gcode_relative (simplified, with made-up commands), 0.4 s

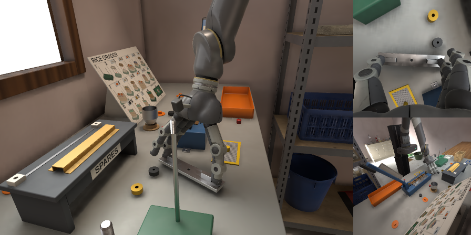R 511 -57 45, 20 27 -94, 80 -61 -1, 138, tips 0 -83 177, 30 95 176, 0 78 180, -30 95 176. Base. Camera 482 397 356, 11 -91 -39, -99 -11 -4

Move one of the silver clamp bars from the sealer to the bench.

G91 G1 X0.0 Y1.0 Z-10.0 A0.0 B0.0 C0.0 S123.4
